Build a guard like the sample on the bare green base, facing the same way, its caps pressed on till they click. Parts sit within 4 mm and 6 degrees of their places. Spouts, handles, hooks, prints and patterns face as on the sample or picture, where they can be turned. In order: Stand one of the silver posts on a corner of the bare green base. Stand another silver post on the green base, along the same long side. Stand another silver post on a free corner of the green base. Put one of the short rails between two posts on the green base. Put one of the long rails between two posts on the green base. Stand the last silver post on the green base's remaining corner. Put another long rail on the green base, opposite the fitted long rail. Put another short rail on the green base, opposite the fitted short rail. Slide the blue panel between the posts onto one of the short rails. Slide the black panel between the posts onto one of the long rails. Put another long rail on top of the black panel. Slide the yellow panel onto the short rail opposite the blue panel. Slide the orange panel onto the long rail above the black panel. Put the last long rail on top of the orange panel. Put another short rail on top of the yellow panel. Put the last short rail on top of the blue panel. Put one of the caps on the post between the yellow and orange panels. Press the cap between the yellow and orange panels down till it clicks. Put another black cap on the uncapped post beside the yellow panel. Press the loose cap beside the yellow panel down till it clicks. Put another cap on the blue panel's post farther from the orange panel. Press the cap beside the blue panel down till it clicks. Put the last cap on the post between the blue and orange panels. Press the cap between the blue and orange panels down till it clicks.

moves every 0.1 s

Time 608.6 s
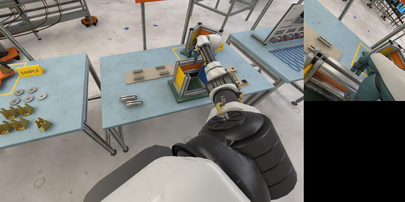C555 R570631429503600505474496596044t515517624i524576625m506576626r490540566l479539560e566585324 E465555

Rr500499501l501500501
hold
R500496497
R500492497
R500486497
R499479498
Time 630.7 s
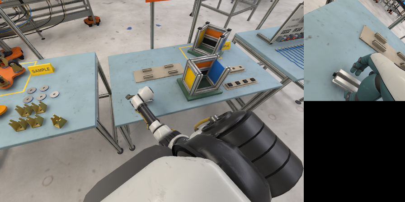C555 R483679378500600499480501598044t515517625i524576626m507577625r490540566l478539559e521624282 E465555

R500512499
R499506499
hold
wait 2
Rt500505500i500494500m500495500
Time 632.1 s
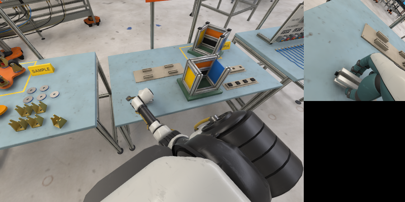C555 R483682378500600500480500598025t515524625i524564626m507564626r490540566l478539559e521624282 E465555

R500499499t501511497i499495498m499497498r500500499
Rt501519495i499492497m499495497r500500497l501500497
Rt502521494i498490497m499492497
Rr500500497
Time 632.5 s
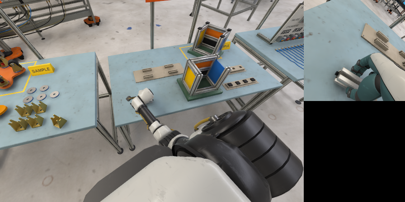C555 R483682378500600500480500598022t515526624i524563625m506564625r490540563l479539557e521624282 E465555

Rm500491497r500500497l501501497
Ri499489497
Rr500500497
Rr500500497l500500498
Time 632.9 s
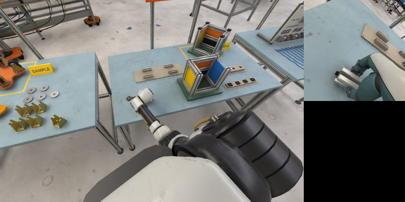C555 R483682378500600500480500598022t515527624i524563626m507564625r490540560l479540554e521624282 E465555

hold
R500496499
R500491499r499501498l500501499
R500481499
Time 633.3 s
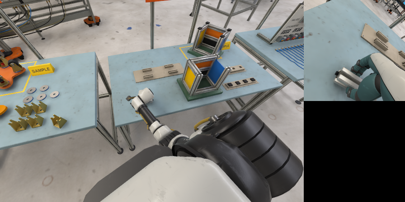C555 R483681378500600499480500598022t515527624i524563626m507564625r491540558l479540553e522624282 E465555

R499471499
R499460499r500502499l500501499
R499451500
R500444500
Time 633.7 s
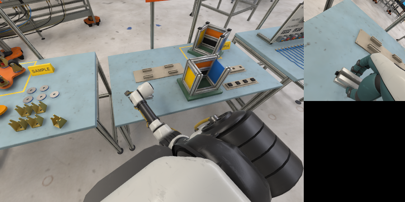C555 R483666378500600500481500598022t515527624i524563626m507564625r490542556l478542551e522624282 E465555

R500441499
R499440499
R499440499
R499439500
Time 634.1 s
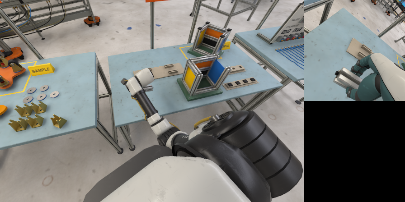C555 R483643378500600500481500598022t515527624i524563626m507564625r490543556l478542551e519623286 E465555

R500439500
R500444499
R500451499
R499462498
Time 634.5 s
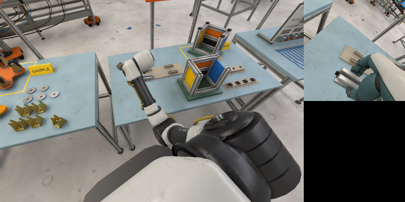C555 R483623378500600500480500598022t515527624i524563626m507564625r490543556l478542551e515618295 E465555

R499474498
R499484498
hold
hold
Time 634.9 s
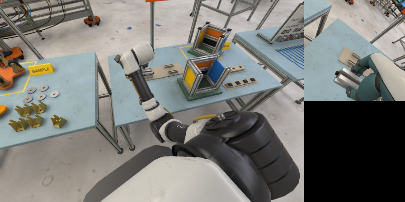C555 R483614378500600500480500598022t515527624i524563626m507564625r490543556l478542551e512616298 E465555

R500498499
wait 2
B499498500
B498494500
B496488500
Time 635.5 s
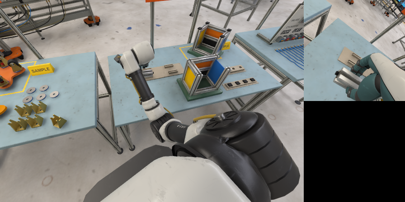C555 R483614378500600499480500598022t515527624i524563626m507564625r490543556l478542551e513616298 E465555

B494483500
B492478500
B490474500
B488469500
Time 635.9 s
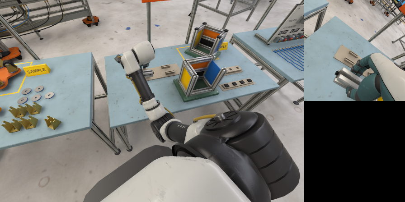C555 R484614378500600499480500598022t515527624i524563626m507564625r490543556l478542551e513616298 E465555

B487465500
B486462500
B485460500
B484458500
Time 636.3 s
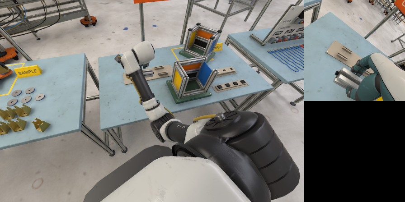C555 R484614378500600499480500598022t515527624i524563626m507564625r490543556l478542551e513616298 E465555

B484455500
Rt503518495 B483453500
B482452499
B482452499
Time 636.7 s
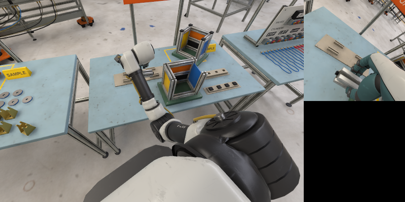C555 R483614378500600499480501598022t516526624i524563626m507563625r490543556l478542551e513616298 E465555

B482452500
B483453500
B483454500
B484455500
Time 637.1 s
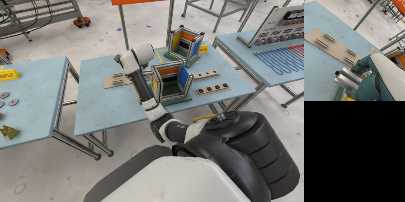C555 R483614378500600500480500598022t516526624i524563626m507563625r490543556l478542551e512616298 E465555

B484458500
B485461500
B487465500
B488468500
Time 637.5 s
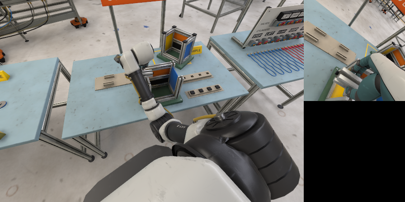C555 R483614378500600499480500598022t516526624i524563626m507563625r490543556l478542551e511616298 E465555

B490472500
B491476500
B493480500
B495485500
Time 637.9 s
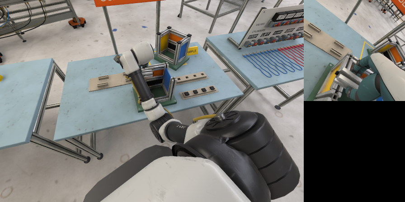C555 R483614378500600499480500598022t516526624i524563626m507563625r490543556l478542551e511616298 E465555

B497491500
B498496500
hold
hold
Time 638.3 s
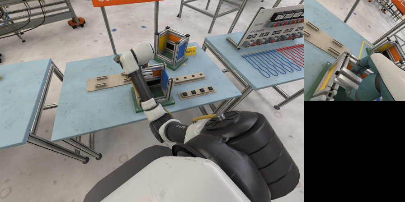C555 R483614378500600499480500598022t516526624i524563626m507563625r490543556l478542551e511616298 E465555

hold
hold
hold
hold
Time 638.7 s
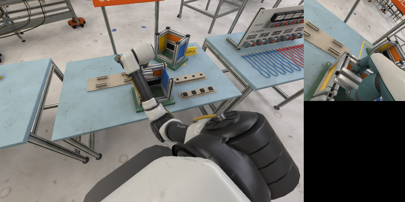C555 R483614378500600499480500598022t516526624i524563626m507563625r490543556l478542551e513616298 E465555

hold
hold
R501498499500498500500
R504498500500496500500
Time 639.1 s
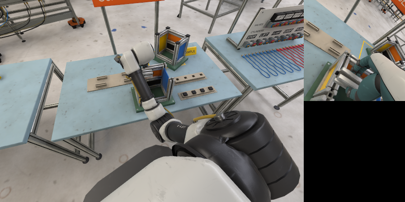C555 R483614378500600499480501598022t516526624i524563626m507563625r490543556l478542551e513616298 E465555

R508498502501492500500
R511497503501489500500
R515498504501485500500
R517498505501482500500
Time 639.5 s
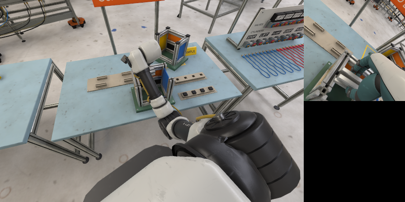C555 R488614380500600500466500594022t516526624i524563626m507563625r490543556l478542551e523616302 E465555

R518498505501480500500
R517497505501480501500t501518495i498489496m499491495
R518497506501480501500
R518498506501480501500
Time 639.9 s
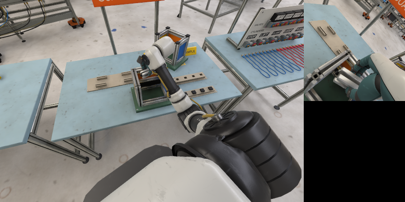C555 R495614383499600501441498581022t515526624i524563625m506563625r490543556l478542551e544612308 E465555

R518498506501480500500
R517498506501481500500
R517497506501481501500
R517498506500480501500
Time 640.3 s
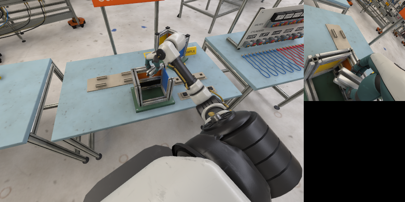C555 R502614386499600502421498561022t515526624i524563625m506563625r490543556l478542551e562602312 E465555

R518498506501480501500
R518498506501480501500
R518498506501481500500
R517498506501481500500
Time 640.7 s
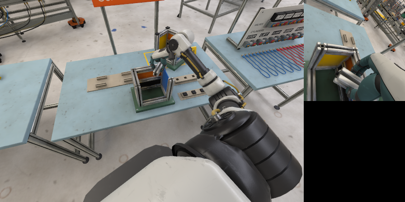C555 R508615388497600502408496540022t515526624i524563625m506563625r490543556l478542551e571593315 E465555

R517498506501480500500
R517498506501480500500
R518498506501480500500
R518498506501480500500
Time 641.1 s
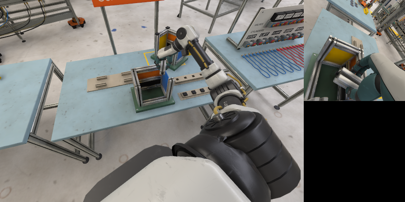C555 R517615391496600503401496510022t515526624i524563625m506563625r490543556l478542551e571588319 E465555

R517498506501481500500
R516498505501482500500
R513498504501484500500
R511498503500487500500
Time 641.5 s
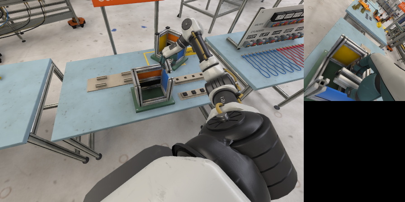C555 R524615394495600503401495484022t515526624i524563625m506563625r490543556l478542551e565585324 E465555

R506503501500492500500
R504508499
R502512498
R501510498
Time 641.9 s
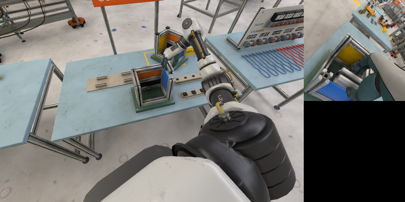C555 R526618395495600502403495477022t515526624i524563625m506563625r490543556l478542551e562585325 E465555

R499505498
R499500498501499500500
hold
hold
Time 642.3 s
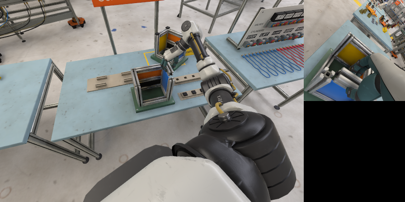C555 R525620395495600503403495476022t515526624i524563625m506563625r490543556l478542551e562586325 E465555

hold
hold
hold
R500497498
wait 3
R500501498500500499500
R499504498499500498500
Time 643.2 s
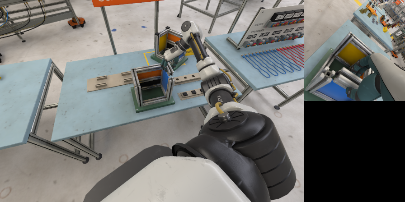C555 R526621395495600502403496476022t515526624i524563625m506563625r490543556l478542551e562586325 E465555

R499506498499500498500
R499507499500500498500
R500508498
R500508498
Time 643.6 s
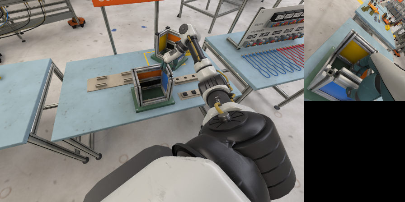C555 R526625395498600502403498476022t515526624i524563625m506563625r490543556l478542551e560587325 E465555

R500508498
R500508498
R500508498
R500508498
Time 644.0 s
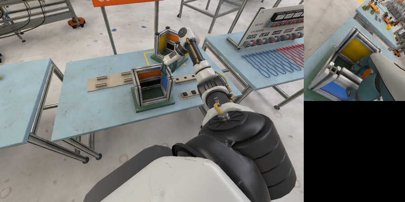C555 R526629395497600502403498476022t515526624i524563625m506563625r490543556l478542551e559589325 E465555

R499507498
R499506498
hold
R500500498
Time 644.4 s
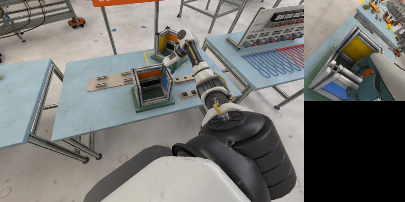C555 R526631395497600502403498476021t515526624i524563625m506563625r490543556l478542551e558589325 E465555

hold
Ri498489497m500492497
hold
Rt501509498i499495498m500496498
R500499498t500499500i500500499m499500500
Rt500498500i500502500m500502500
Rt500496500i500504500m500504500
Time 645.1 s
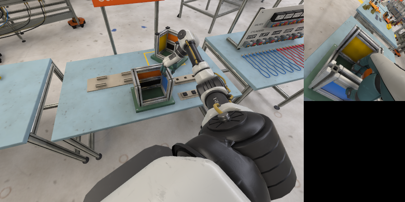C555 R526631395497600502403498476025t515524624i524564625m506564625r490543556l478542551e558589325 E465555

Rt500491500i500512500m500511500r500499502l500499501
Rt500490500i500513500m500512500r500499504l501497503
Rt500496500i500509500m500508500l501498505
Ri500502500r500499506l500499503
